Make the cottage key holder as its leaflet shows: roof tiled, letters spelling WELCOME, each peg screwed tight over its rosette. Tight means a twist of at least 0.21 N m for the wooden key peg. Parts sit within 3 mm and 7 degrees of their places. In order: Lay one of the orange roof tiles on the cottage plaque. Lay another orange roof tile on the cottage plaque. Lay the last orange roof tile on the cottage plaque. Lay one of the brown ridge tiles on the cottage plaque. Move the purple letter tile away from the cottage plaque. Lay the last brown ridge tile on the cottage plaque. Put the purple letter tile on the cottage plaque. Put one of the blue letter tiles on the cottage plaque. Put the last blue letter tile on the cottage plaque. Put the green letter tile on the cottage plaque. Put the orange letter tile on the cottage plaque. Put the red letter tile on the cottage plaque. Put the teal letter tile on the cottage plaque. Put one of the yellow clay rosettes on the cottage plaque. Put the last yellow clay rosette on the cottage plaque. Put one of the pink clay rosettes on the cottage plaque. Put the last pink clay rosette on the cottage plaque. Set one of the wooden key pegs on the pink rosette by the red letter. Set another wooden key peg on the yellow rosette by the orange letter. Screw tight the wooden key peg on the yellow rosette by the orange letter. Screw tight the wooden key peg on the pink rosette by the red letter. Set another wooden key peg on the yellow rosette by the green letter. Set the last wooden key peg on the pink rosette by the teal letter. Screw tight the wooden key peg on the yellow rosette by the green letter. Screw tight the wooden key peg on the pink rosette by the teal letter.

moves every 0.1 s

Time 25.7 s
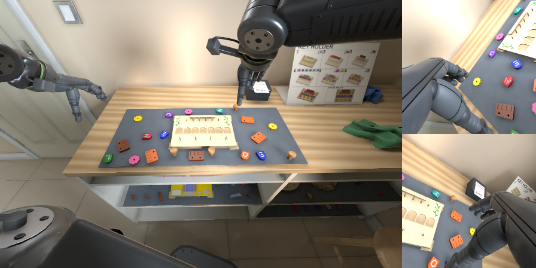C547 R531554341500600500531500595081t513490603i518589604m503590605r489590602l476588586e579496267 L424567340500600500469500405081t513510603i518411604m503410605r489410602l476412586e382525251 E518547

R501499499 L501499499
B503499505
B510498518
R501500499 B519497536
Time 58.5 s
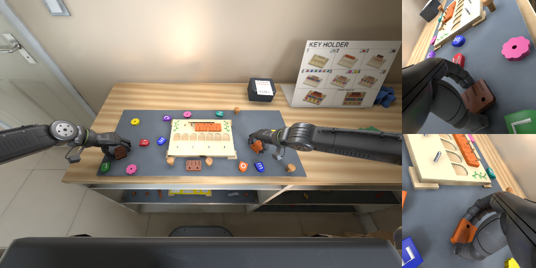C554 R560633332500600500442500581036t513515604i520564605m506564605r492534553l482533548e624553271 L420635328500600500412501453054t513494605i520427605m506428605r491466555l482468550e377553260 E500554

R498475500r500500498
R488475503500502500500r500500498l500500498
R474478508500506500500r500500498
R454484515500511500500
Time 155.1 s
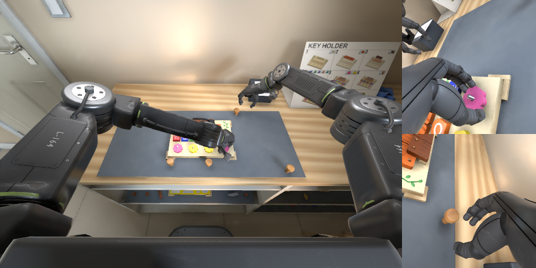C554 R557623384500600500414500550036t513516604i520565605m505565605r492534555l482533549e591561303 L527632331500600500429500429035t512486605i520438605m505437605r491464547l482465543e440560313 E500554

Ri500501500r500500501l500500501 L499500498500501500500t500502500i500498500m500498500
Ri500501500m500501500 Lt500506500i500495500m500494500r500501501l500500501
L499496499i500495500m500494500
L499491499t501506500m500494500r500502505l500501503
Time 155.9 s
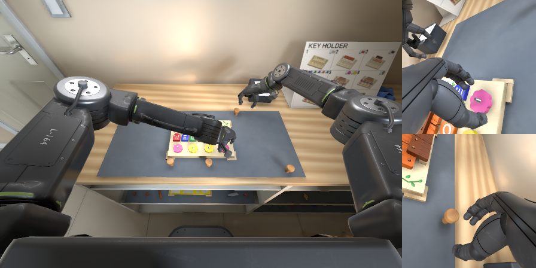C554 R557623384500600500414500550041t513512605i520566605m505566605r492534556l482533550e591561303 L527626330500600500429500430047t513491605i520432605m505431605r491466554l482467548e439556313 E500554

R489501498 L468488470l500500501e470492494
R479504498500500500500 L459495462e461496491
R472506498 L458501462l501500501
R470508497 L465507467
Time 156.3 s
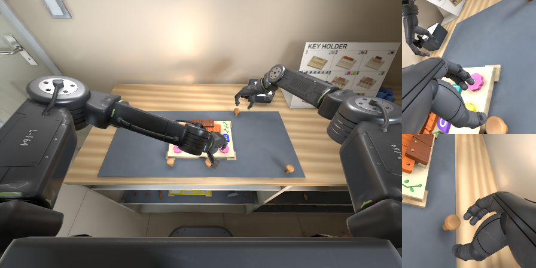C554 R553624384500600500414500551041t513512605i520566605m505566605r492534556l482533550e589562304 L518624321500600501429501430046t513490605i520432605m505431605r491466555l482467549e428555311 E500554

R478505498 L478507479
R488503498
L496502495
L499500498
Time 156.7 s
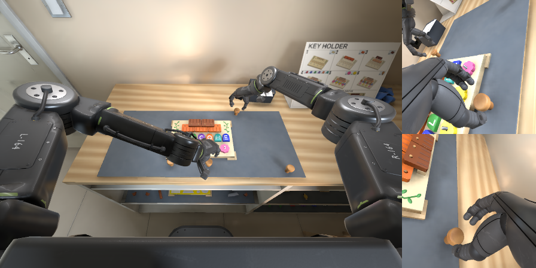C554 R547626384500600500414500551041t513512605i520566605m505566605r492534556l482533550e588563305 L511626315500600500429501430046t512490605i520432605m505431605r491466556l482467550e423557309 E500554

hold
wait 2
R499499499
R498498498 L500500500
hold
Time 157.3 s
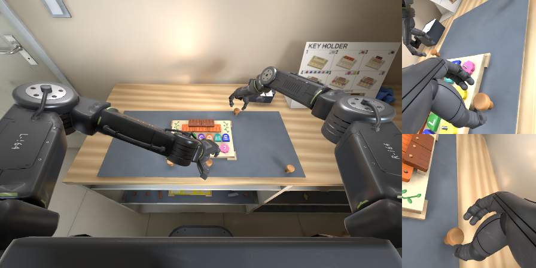C554 R547626384500600500414500551041t513512605i520566605m505566605r492534556l482533550e588563305 L511626315500600500429500430046t512490605i520432605m505431605r491466556l482467550e423557309 E500554

hold
R499499498 L499500499
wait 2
R501507499 L500507498t500498500i500501500m500501500
R502515499 L500514498t501491499i499505500m500505499r500500499
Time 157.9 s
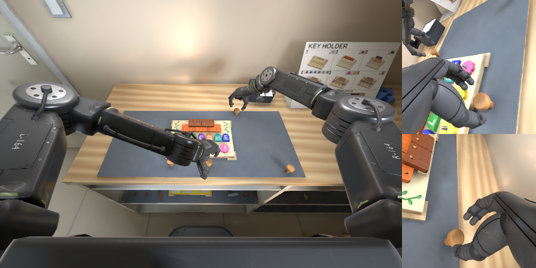C554 R547626384500600500414500551041t513512605i520566605m505566605r492534556l482533550e588563305 L510626315500600500429500430046t513490605i520432605m505431605r491466556l482467550e423557309 E500554

R502518499 L500517498t500498500i500501500m500501500r501500500
R501515499 L500514498t500490499i499506500m500506499r500500498l500500499
R500508499 L500508498t499502500i500499500m500500501r500501500l500500501
Lt500503500m500499500r500500501l500500501
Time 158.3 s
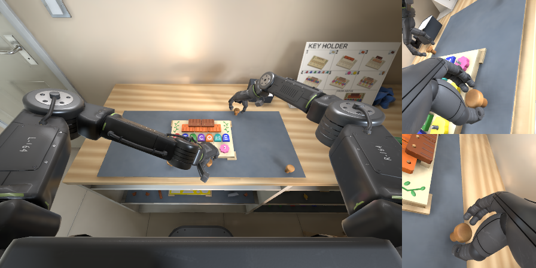C554 R547631384500600500414500551041t513512605i520566605m505566605r492534556l482533550e586566305 L511631315500600500429500430034t513482604i519436605m505436605r492466555l482467549e423561308 E500554

Lr500500501
hold
hold
L499499500500499500500t500497500i500503500m500503500
Lt500491500i500508500m500508500
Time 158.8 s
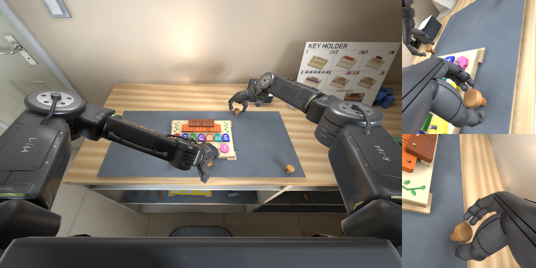C554 R547631384500600500414500551041t513512605i520566605m505566605r492534556l482533550e586567305 L511632315500600500429500430040t513487604i520434605m505434605r492466556l482467550e423561308 E500554

L499499500t500488500i500512500m500512500
Lt500489500i500511500m500511500
Lt500496499i500503499m500502499l500500499
L500498500t501488496i499504498m500503498r500500498l500500498
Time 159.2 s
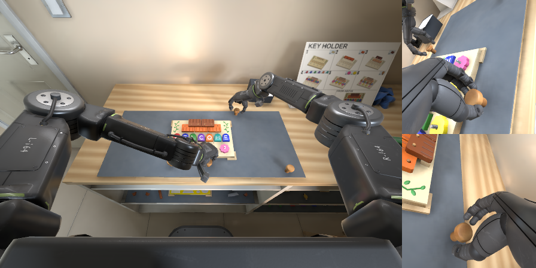C554 R547631384500600500414500551041t513512605i520566605m505566605r492534556l482533550e586566305 L510631315500600500429500429022t513479605i520444606m505444606r492466556l482467550e423561308 E500554

L500494499t502480493i499508497m500507496
L500488499t502480493i499509497m500509496r500500497l501500498e502489502
L500481499t502481494i498511497m500511497l501500498
L498475500500499500500r500500498
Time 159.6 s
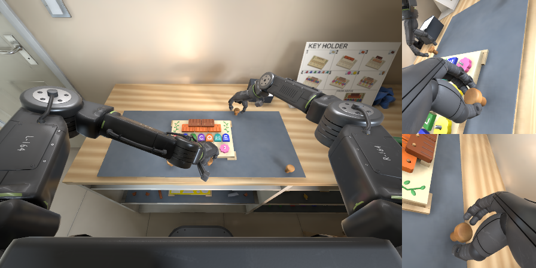C554 R547631384500600500414500551041t513512605i520566605m505566605r492534556l482533550e586566305 L511629315500600500429500429020t513476604i520444605m505443604r492466553l482467548e423559309 E500554

L489473504500494500500r500500498l500500498
L478475510500487500500t502480493i499511497m500510496r500500498l500500498
L461483518500478500500e471488488
L449490525500470500500r500500498l500500498e467493484
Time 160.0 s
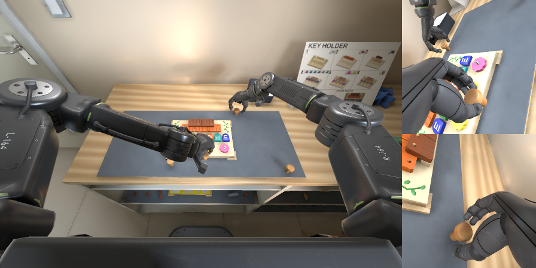C554 R547631384500600500414500551041t513512605i520566605m505566605r492534556l482533550e586566305 L505620318500600500438500422020t513476604i520444605m506444605r492467551l482467545e418553307 E500554

L440496529500465500500e463498480
L438499530500464501500e467500480
L445503527500468501500i498510497r500499498l500499499
L457505521500475501500
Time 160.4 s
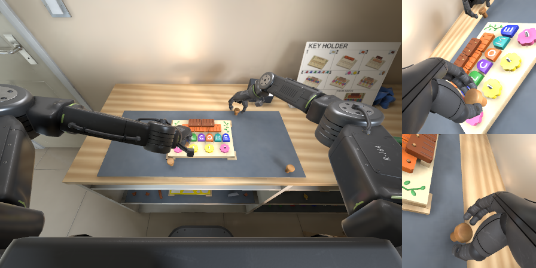C554 R547631384500600500414500551041t513512605i520566605m505566605r492534556l482533550e586566305 L486619328500600500472500404020t513477604i520444605m506444605r492466549l482467544e407553301 E500554

L473505513500484501500
hold
hold
Lr499499499l500499499
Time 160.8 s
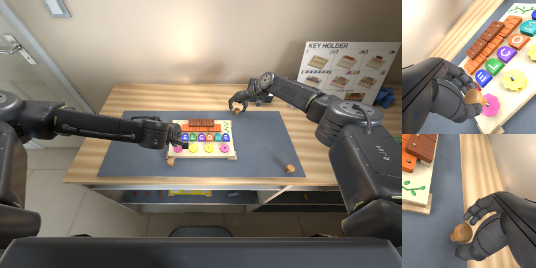C554 R547631384500600500414500551041t513512605i520566605m505566605r492534556l482533550e586566305 L480621331500600500485500401020t513477604i520444605m506444605r492466548l482466543e404553299 E500554

hold
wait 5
L501500499
L501502498501500499500
L501504498
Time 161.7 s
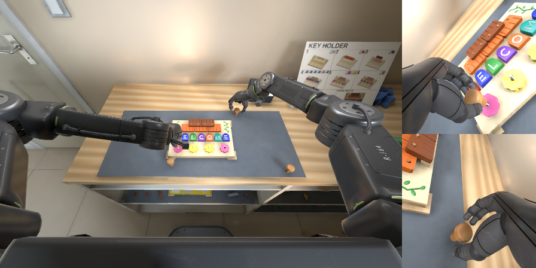C554 R547631384500600500414500551041t513512605i520566605m505566605r492534556l482533550e586566305 L480621331500600500485500401020t513477604i520444605m506444605r491465547l482465542e404554299 E500554

L500506498
L500506499
L500507499
L500505499
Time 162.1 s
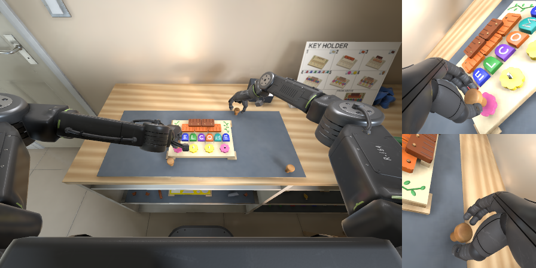C554 R547631384500600500414500551041t513512605i520566605m505566605r492534556l482533550e586566305 L480623331500600500485500401020t513477604i520444605m506444605r491465547l482465542e404555299 E500554

L500503499
hold
hold
Rt500506500i500495500m500494500
R500499497t500512500i500489500m500489500
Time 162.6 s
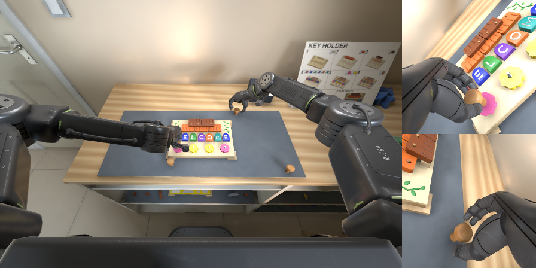C554 R547631384500600500414500551039t513513605i520565605m505565605r492534556l482533550e586566305 L480624331500600501485501401020t513477604i520444605m506444605r491465547l482465542e404556299 E500554

Rt500512500i500488500m500488500
Rt500502500i500499500m500499500
Rt501509497i499497499m500497498r500500499l500500499
Rt502518494i499493498m500493497r500500497l500500498
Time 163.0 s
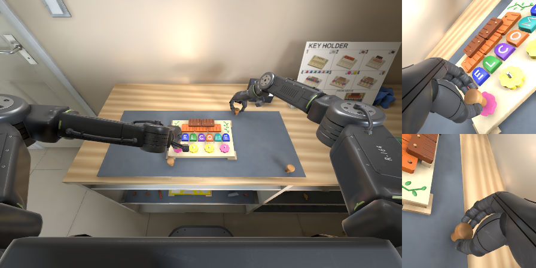C554 R547631384500600500414500551023t513522605i520558605m505558605r492534555l482533550e587566305 L480624331500600500485501401020t513477604i520444605m506444605r491465547l482465542e404556299 E500554

R500494499t502521493i499489497m500489496l501500498
R501488499l501500498
R501480499i498488496m499489496r500500498l501500498
R499475497500498501500t501520493r500500498l500500498
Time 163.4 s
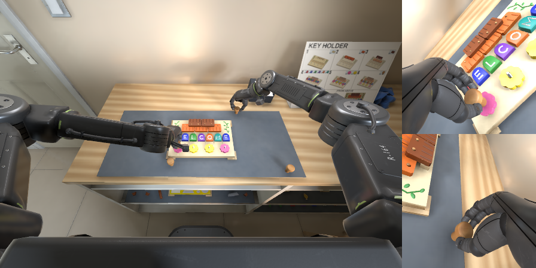C554 R547628384500600500414500550020t513524604i520556605m505556605r492533552l483533547e588565305 L480624331500600500485500401020t513477604i520444605m506444605r491465547l482465542e404556299 E500554

R493474488500491501500i498489497r500500498l500500498e507485500
R485477476500481501500
R474484460500468500500r500500498l500500498
R466490447500456500500
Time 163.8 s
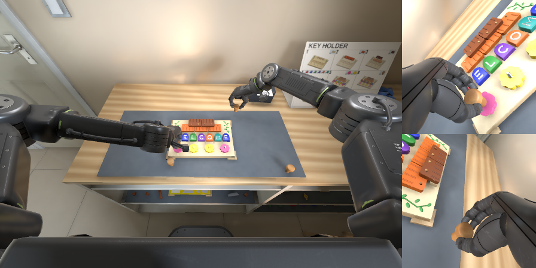C554 R544621378500600500406500535020t513524604i520556605m505556605r492533550l482533545e591560304 L480624331500600500485500401020t513477604i520444605m506444605r491465547l482465542e404556299 E500554

R459495438500449500500
R457497434499445500500r500501499l500501499e491502504
R456498433499444500500e486502506
R456498433499443500500e479496511
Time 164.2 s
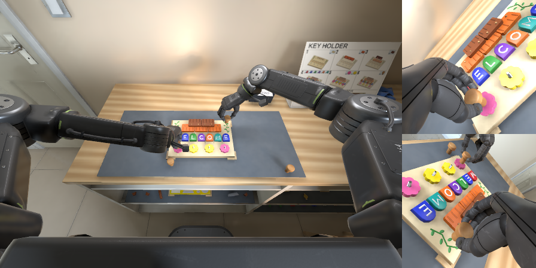C554 R532620361500600501401500486019t513524604i520556605m505556605r492534549l482534544e591561304 L480624331500600500485500401020t513477604i520444605m506444605r491465547l482465542e404556299 E500554

R456498432499443500500r499501499l500501499e472487515
R457499434499445500500e465476518
R463502443499453500500e463474517
R472505455499463500500e466481514
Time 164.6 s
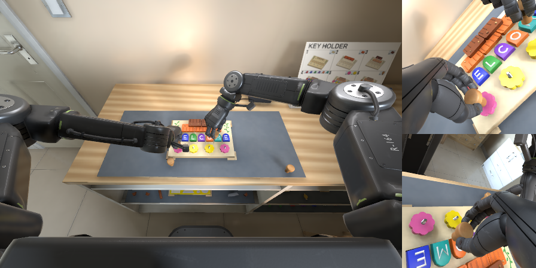C554 R516620338500600501433501426019t513524604i520556605m505556605r491535548l482535543e582555309 L480624331500600500485500401020t513477604i520444605m506444605r491465547l482465542e405556299 E500554

R483505471499477500500m500491497r500501499
R492503484499488500500
hold
hold
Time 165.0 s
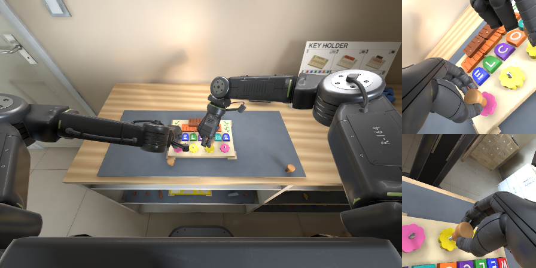C554 R512620331500600500449500414020t513524604i520556605m505556605r491536547l482535543e577552311 L480624331500600500485500401020t513477604i520444605m506444605r491465547l482465542e405556299 E500554

hold
hold
hold
hold
R501500500
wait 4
R501501499
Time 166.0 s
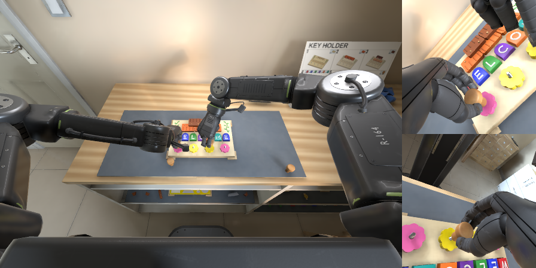C554 R512621331500600500449500414020t513524604i520556605m505556605r491536547l482535543e577552311 L480624331500600500485500401020t513477604i520444605m506444605r491465547l482465542e404556299 E500554

R501503499
R501505499 Lt503480493i499509497m499510495r500499500
R500506499
R500506499
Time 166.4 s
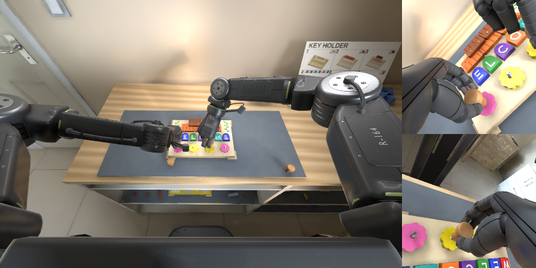C554 R512622331500600500449500414020t513524604i520556605m505556605r491536547l482535543e577553311 L480624331500600500485500401020t513477604i520444605m505444604r491464547l482465542e404556299 E500554

R500505499
R501504499
Rt501520493m500490496
hold
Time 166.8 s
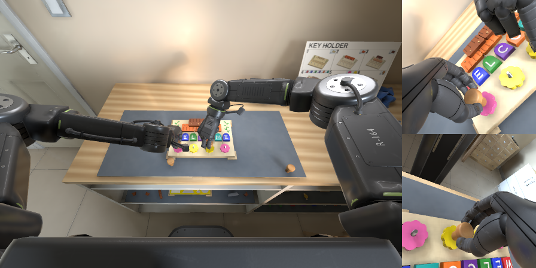C554 R512624331500600500449500414020t512524604i520556605m504556605r491536547l482535543e576554311 L480624331500600500485500401020t513477604i520444605m505444604r491464547l482465542e404556299 E500554

hold
R501500499500507500500t501518494i499491497m501492497 L500500499500507500500t501482494i499508498m500509497
R500500498500517500500t501516495 L500500499500517500500t501484495i499507498m500508497e491490494
R500500498500537500500t501515496i499492498m500493498 L500500499499537500500t501485496m500507498
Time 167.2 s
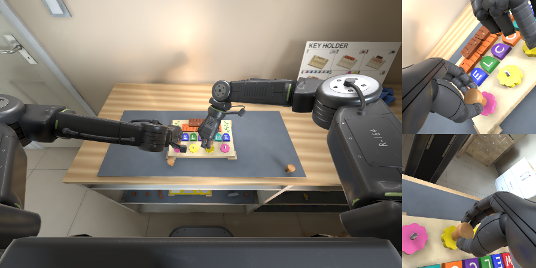C554 R512624331500600500443500418020t511523604i520556605m505556605r491536547l482535543e578554310 L480624331500600500479500402020t514477604i521444605m505444604r491464547l482465542e403555298 E500554

R500500498500554500500t502514496i499493499e539488486 L500500499499554500500t501486496i499506499
R500500498500563500500i499494499m500494498 L500500498499563500500t500487497m500507498
R500500498500562501500t503514496e532474486 L499500498500562499500e498463497
R500499498500552501500i499495498 L499500499500552498500t501488497e506468503
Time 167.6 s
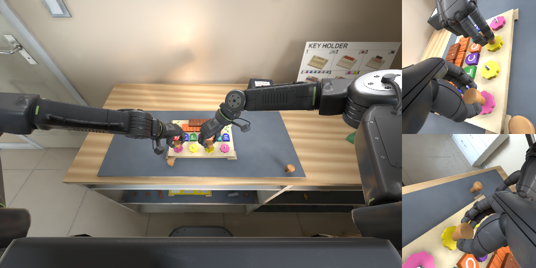C554 R512624331501600500404501473020t511522604i520555605m506556605r491536547l482535543e589549306 L479624331499600499420498439020t512476604i521443605m505442605r491464547l482465542e399545295 E500554

R501499498500541501500 L499499500501541498500t502489497m500507498e508481505
R501499498500533501500t503513497e501473497 L500499500501533499500m500508497e505498504
R500500499500530501500e493472500 L500500500501529499500t502490497
R500500499500525500500t504513497m499494498e489472501 L501500499500524499500t500490497
